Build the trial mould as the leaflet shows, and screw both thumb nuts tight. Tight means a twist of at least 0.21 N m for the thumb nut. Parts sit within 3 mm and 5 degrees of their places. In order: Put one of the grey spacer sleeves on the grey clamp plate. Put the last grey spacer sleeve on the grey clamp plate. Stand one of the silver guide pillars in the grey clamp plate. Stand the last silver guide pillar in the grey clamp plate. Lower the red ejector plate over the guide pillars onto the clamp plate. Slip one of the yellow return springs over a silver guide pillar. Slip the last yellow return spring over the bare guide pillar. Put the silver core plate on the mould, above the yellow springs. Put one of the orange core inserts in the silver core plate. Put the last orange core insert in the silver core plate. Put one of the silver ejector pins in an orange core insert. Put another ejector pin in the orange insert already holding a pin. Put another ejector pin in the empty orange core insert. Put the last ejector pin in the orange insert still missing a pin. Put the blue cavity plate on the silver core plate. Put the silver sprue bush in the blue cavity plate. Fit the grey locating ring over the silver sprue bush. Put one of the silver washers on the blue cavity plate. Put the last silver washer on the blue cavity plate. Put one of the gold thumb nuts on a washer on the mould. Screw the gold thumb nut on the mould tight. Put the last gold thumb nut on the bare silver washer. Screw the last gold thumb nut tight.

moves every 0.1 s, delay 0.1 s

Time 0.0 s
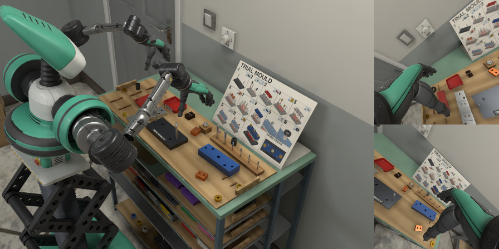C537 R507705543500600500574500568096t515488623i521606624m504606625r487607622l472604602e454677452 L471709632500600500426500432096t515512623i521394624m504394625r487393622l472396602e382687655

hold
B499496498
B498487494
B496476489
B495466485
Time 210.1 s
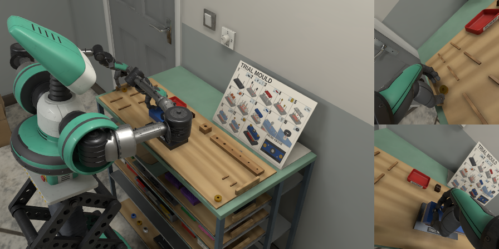C537 R469753609495600502588504547003t517533607i518558608m506543567r490541560l479540555e494708522 L424767683500600500416500446037t515479624i524427625m506427625r490460566l479461559e327704637

R500506499
R500505500
R500503500t500503498m500500501
hold
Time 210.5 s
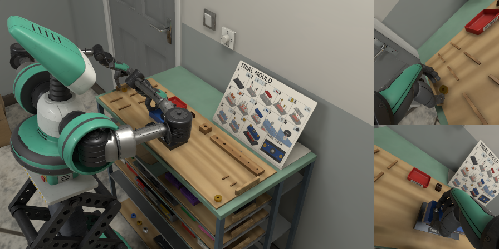C537 R469755608494600502588504547003t517533607i518558607m506543567r490541560l479540555e495709522 L424767683500600500416500446037t515479625i524427625m506427625r490460566l479461559e327704637

R500500500
hold
hold
hold
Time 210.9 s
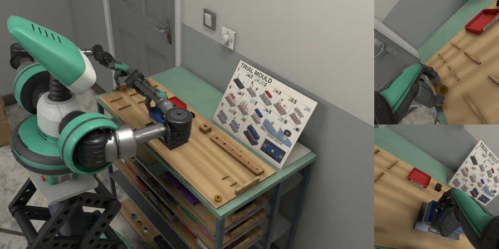C537 R468755608495600502588504547003t517533606i518558607m506543568r490541560l479540555e495709522 L424767683500600500416500446037t515479625i524427625m506427625r490460566l479461559e327704637

hold
R500500500
Rt500502499i500498500
R500501500t500501500i500499500
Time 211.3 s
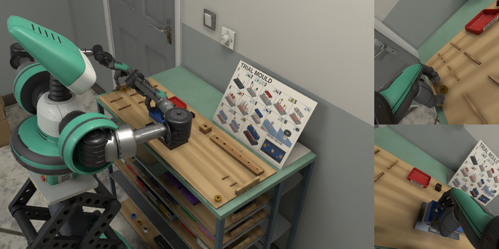C537 R468755608495600502588504547003t517533606i518558607m506543568r490541560l479540555e495709522 L424767683500600500416500446037t515479625i524427625m506427625r490460566l479461559e327704637

Rt500499500i500501500
Rt500498500i500502500
R500497500t500497500i500503500
R500491500t500497500i499504500
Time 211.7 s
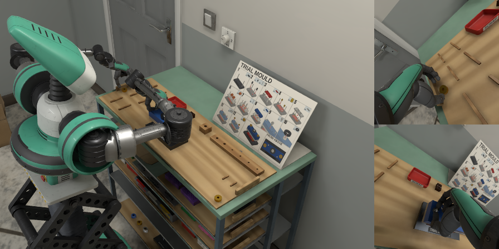C537 R468755608495600502588504547004t517532606i519559607m506543568r490541560l479540555e495709522 L424767683500600500416500446037t515479624i524427625m506427625r490460566l479461559e327704637

R503484498500502500500t500495500i499507500m500500502r500500502l500500502
R510478494499505500500t500497500m500500504r500499503
R523481489499510500500m500500505r500499504
R537491482499517499500m500500504l500500502
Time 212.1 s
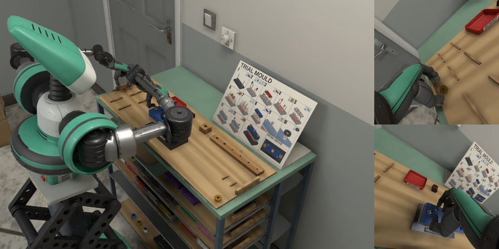C537 R470750608495600502589504545012t517528606i518565607m506543570r490541562l479540556e495707521 L424767683500600500416500446037t515479625i524427625m506427625r490460566l479461559e327704637

R547501477498522499500r500500502e509498482
R551506476498523499500r500500502l500500502e508499483
R551509476497523499500m500500501e507501483
R550513476497523499500
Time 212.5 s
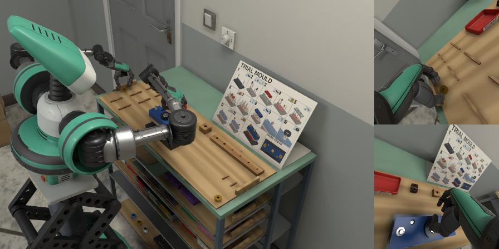C537 R490749598496600501599504515013t517527607i517567607m506543573r490540565l478540558e498706515 L424767683500600500416500446037t515479625i524427625m506427625r490460566l479461559e327704637

R549515477497522499500
R548518477497522499500l501499501
R548518477498522499500
R549518477498522499500e502505493
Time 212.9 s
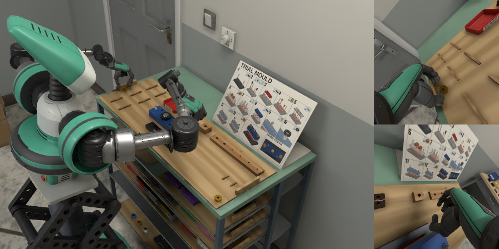C537 R510756588497600498598503483013t517527607i517567607m506543574r490540566l479539559e500709509 L424767683500600500416500446037t515479624i524427625m506427625r490460566l479461559e327704637

R549517477497522499500e501503496
R549517477497522500500e500504500
R548518477498522500500e499506503
R548518477498522500500
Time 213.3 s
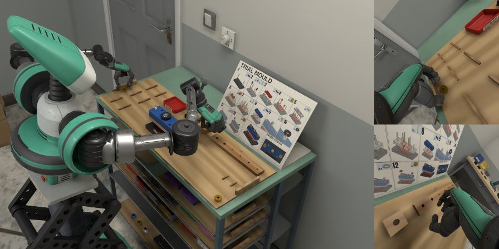C537 R530763579495600496588502453013t517527607i517567607m506543574r490540566l479539560e501711507 L423767683500600500416500446037t515479625i524427625m506427625r490460566l479461559e327704637

R548517478498522500500
R548517478498522500500
R542515481498519500500
R531511486499514500500
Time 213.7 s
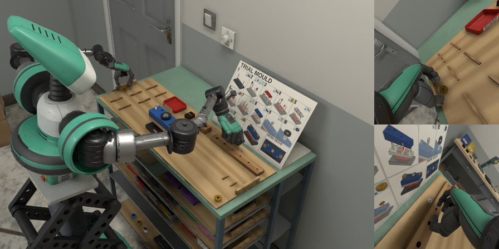C537 R550770569493600494570501428013t517527607i517567607m506543574r490540566l479539560e499713512 L424767683500600500416500446037t515479624i524427625m506427625r490460566l479461559e327704637

R519507492499508500500
R509503496500504499500
R502500499500501499500
R500499500
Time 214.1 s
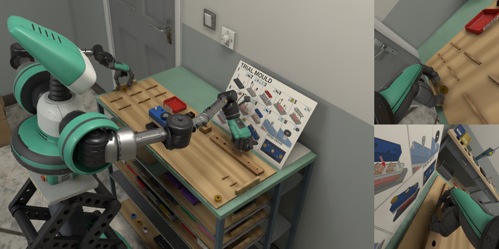C537 R557773566492599494561501421013t517527607i517567607m506543574r490540566l479539560e495714520 L424767683500600500416500446037t515479624i524427625m506427625r490460566l479461559e327704637

hold
hold
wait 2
R500506500
R500513501499500500500
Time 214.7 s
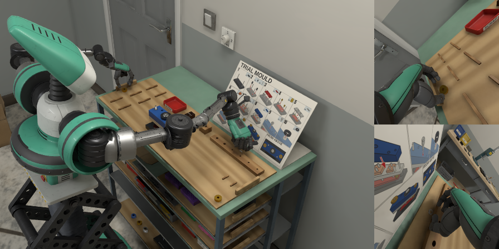C537 R557773566492600494561500421013t517527607i517567607m506543574r490540566l479539560e495714520 L424767683500600500416500446037t515479625i524427625m506427625r490460566l479461559e327704637

R500515501
R500512501
R500508500
R499506500
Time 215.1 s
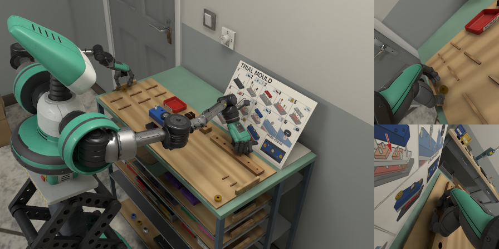C537 R557779567492599493561500421013t517527607i517567607m506543574r490540566l479539560e493717523 L424767683500600500416500446037t515479625i524427625m506427625r490460566l479461559e327704637

hold
Ri500500501
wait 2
Rt500505500i500496501
hold
Ri500495500
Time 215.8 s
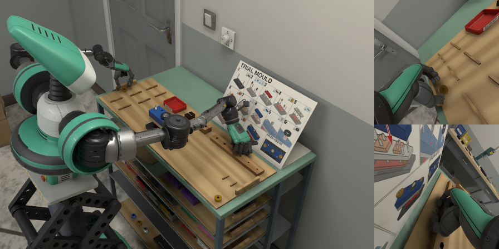C537 R557779566492599493561500421012t517528607i518566607m506543574r490540566l479539560e492717523 L424767683500600500416500446037t515479624i524427625m506427625r490460566l479461559e327704637

Ri500495500
Rt500501500i500495500
Rt500501500i500496501
Rt500503500i500496501
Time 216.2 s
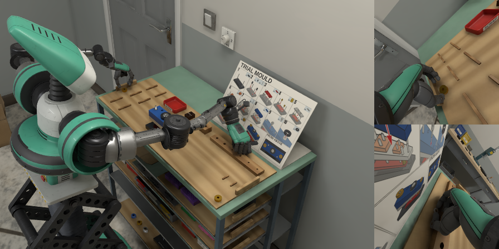C537 R557779566492599493561500421004t517533607i518560607m506543574r490540566l479539560e492717523 L424767683500600500416500446037t515479625i524427625m506427625r490460566l479461559e327704637

Rt500500499i500500501
Rt501502498i501498498m500500499r500500499l500500499
Rt501503498i501497498m500500497r500500497l500500497
hold
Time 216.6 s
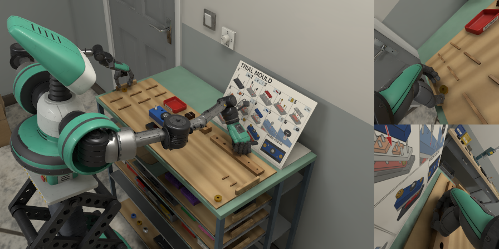C537 R557779566492599493561500421003t517533606i518559608m506543574r490540566l479539559e492717523 L424767683500600500416500446037t515479625i524427625m506427625r490460566l479461559e327704637

Ri500496499m500500497r500500497l501500497
Rm500500497r500500497l501501497
Rt500504498m500500497
Rm500500497r500500497l500500498
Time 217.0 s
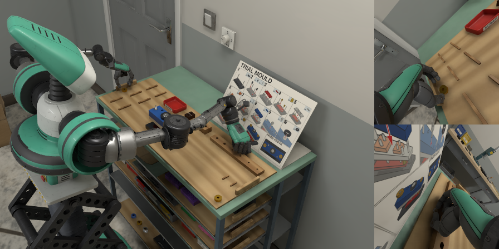C537 R557779567492599493561500421003t518533607i518559608m507543570r490540562l479539556e492717523 L423767683500600500416500446037t515479625i524427625m506427625r490460566l479461559e327704637

R500499500m500500497r500501497l500501498
R500495500
R500488500m500501498
R499481500500499500500
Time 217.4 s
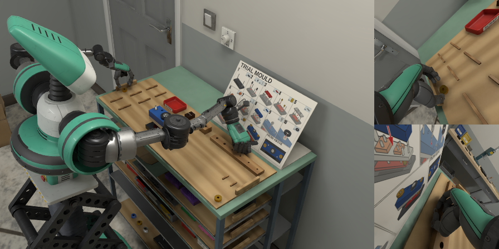C537 R557779567492599493562500421003t517533606i518559608m507543566r490540559l479540553e493717523 L424767683500600500416500446037t515479625i524427625m506427625r490460566l479461559e327704637

R492477501500495500500m500501498r500501499l500501499
R481476503500489500500
R470477505500483501500
R460478507500477501500
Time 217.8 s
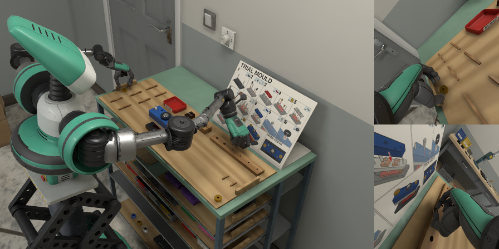C537 R553770567493599493567499426004t517533606i518559608m507545564r490541558l479542552e497714516 L424767683500600500416500446037t515479625i524427625m506427625r490460566l479461559e327704637

R452479508500473501500e512492465
R448480509500470501500
R447480509500470501500
R448480509500470501500
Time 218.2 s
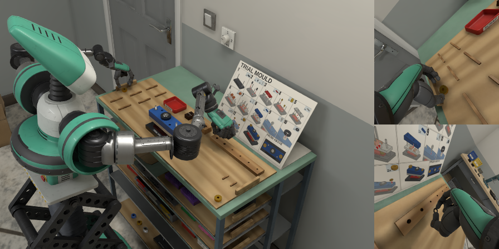C537 R536762571496600491589500454004t517533606i518559608m507545564r490541558l479542552e502711502 L424767683500600500416500446037t515479625i524427625m506427625r490460566l479461559e327704637

R448480509500470501500
R448480509500470501500e502490491
R448481509500470501500i501495497r499501499
R450483509499471501500
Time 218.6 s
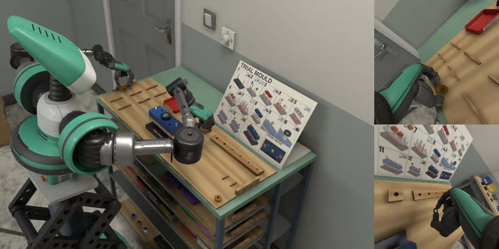C537 R515754574500600490600499494004t517533606i518559608m507545564r490541558l479542552e503709495 L424767683500600500416500446037t515479624i524427625m506427625r490460566l479461559e327704637

R454486509499474501500
R463490507500479501500
R473493505500484501500
R484496503500490501500
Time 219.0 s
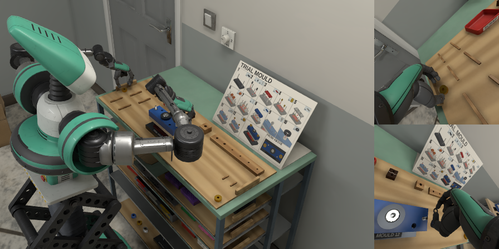C537 R496748578503599490595500530004t517533607i518559608m507545564r490542557l478542552e503706495 L424767683500600500416500446037t515479624i524427625m506427625r490460566l479461559e327704637

R491498502500495501500
R496500501500498500500
hold
hold
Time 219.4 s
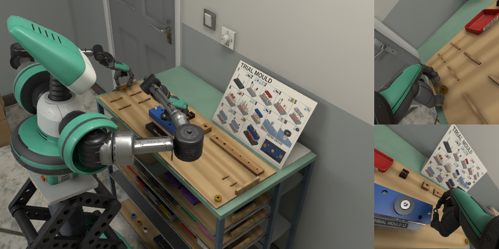C537 R492747578504599491592500539004t517533607i518559608m507545564r490542557l478542552e503706495 L424767683500600500416500446037t515479625i524427625m506427625r490460566l479461559e327704637

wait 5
R499502500
R497504500
R497505500501500499500
R498505500
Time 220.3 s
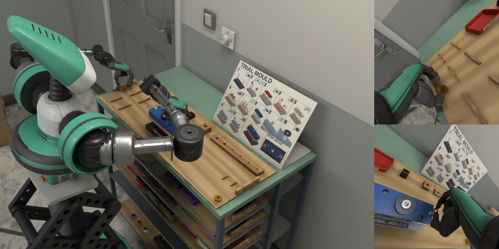C537 R491748579504599491592500539004t517533607i518559608m507545564r490542557l478542552e503707496 L424767683500600500416500446037t515479625i524427625m506427625r490460566l479461559e327704637

R499506499
R501506499t501503499e500499499
R503505499
R503504499
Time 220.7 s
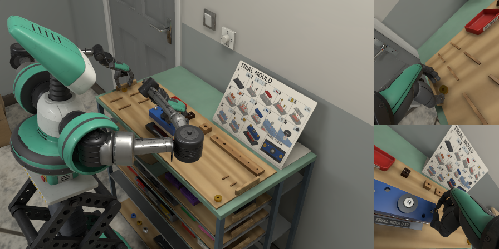C537 R491750579505600491592499539004t517533607i518559608m507545564r490542557l478542552e503707495 L424767683500600500416500446037t515479625i524427625m506427625r490460566l479461559e327704637

R501504499
R500504499
R499504500
R500505500
